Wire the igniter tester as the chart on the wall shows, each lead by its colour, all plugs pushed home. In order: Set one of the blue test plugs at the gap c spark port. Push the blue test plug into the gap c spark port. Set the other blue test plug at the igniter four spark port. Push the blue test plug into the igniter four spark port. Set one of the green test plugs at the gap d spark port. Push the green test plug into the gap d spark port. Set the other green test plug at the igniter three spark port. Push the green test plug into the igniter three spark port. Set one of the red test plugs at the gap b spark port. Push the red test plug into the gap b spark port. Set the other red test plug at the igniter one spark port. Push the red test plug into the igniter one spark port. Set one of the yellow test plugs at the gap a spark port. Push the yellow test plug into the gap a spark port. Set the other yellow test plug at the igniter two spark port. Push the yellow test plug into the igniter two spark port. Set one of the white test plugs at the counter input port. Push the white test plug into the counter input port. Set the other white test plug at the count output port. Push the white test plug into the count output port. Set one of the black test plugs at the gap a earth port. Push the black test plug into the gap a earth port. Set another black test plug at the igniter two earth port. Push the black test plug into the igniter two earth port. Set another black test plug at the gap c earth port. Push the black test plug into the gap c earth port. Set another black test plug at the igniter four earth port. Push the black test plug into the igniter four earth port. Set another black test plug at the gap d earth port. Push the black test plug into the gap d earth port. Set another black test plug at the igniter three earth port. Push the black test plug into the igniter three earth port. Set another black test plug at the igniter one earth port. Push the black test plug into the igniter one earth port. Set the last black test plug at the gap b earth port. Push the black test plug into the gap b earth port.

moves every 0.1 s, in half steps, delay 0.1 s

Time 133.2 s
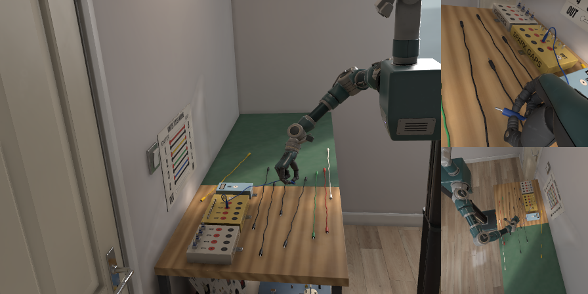C520 R554690661517594471414500448000t518535606i519556608m506544565r490542558l478541553e629598704

R453450415505498502500
R449458408514496508500
R451468409522494513500e429478486
R458474417525494516500e425470483
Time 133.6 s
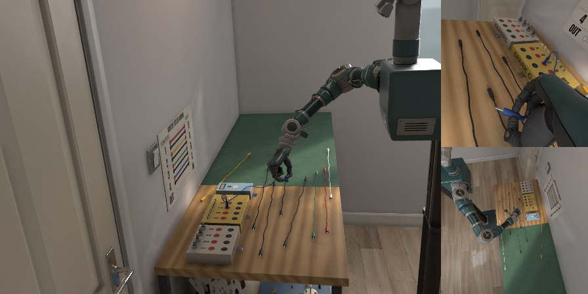C520 R544681645515596478415500447000t518535606i519556608m506544565r490542558l478541553e616594702

R462478427529492519500e435486480
R463482430529492521500e444508476
R462486433530492523500
R463488435531492525500
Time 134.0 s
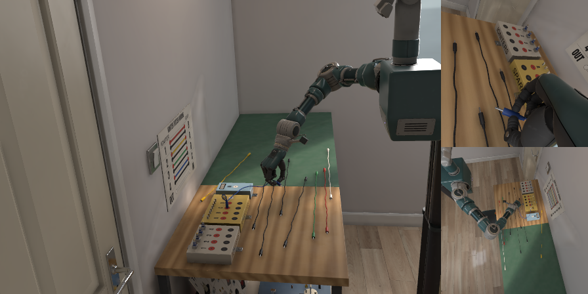C520 R533677629500600501419501441000t518535606i519556608m506544565r490542558l478541553e603594697

R461488436531490525500
R462488437531490525500
R462490439531490525500
R463492441529492527500e443524451
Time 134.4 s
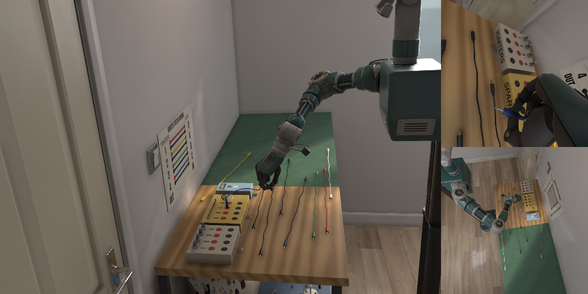C520 R524675617483596522423501436000t518535606i519556608m506544565r490542558l478541553e592600689

R462492444529492527500
R460492444529490527500
R459494447529490526500
R457496448527490526500
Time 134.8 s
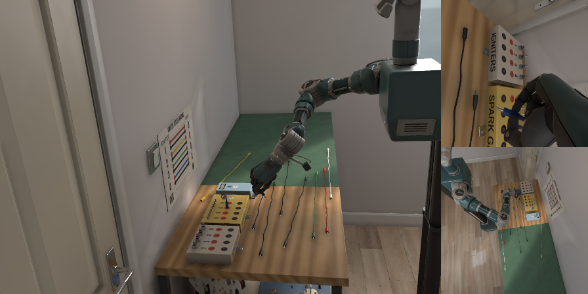C520 R516673608466586538427500432000t518535606i519556608m506544565r490542558l478541553e580605677

R455496448528490528500
R450496452526490529500e461518436
R445498456526492529500e463512435
R440500460526490529500e467512435
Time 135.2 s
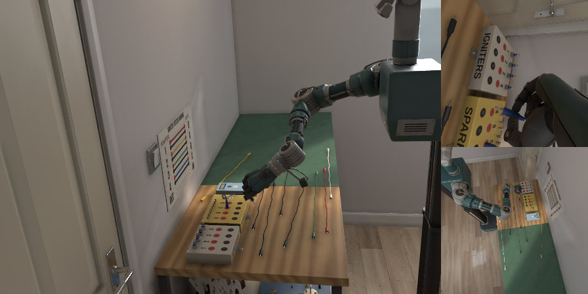C520 R503672598446567551432500427000t518535606i519556608m506544565r490542558l478541553e572609664

R435504462524490530500t500504498i500495497e472516436
R429506469523490532500t501505498i501494497m500501499r500501499l500500499e477518438
R425510477520492531500t500506497m500501498r500501498e485522442
R428516484517492528500i501493496l500501498e490522444
